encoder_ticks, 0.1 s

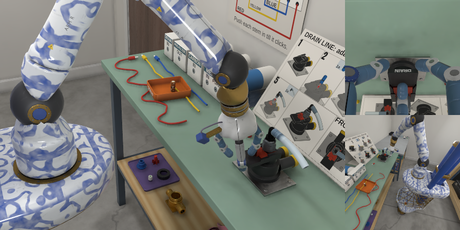R joints 6 23 -30 113 32 38 -117, 476 -210 87, 26 0 -97, 49 86 13, 44, tips 0 -31 146, 26 16 146, -24 14 146. Torso joints 463. Base. Camera -20 -788 674, 39 74 -54, 89 -45 3
2115,2306,1707,3339,2418,2482,719,44,0,-31,146,26,16,146,-24,14,146,463,0,0,2048

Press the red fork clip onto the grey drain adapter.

2114,2300,1705,3345,2413,2482,720,49,0,-31,146,26,16,146,-31,18,148,463,0,0,2048
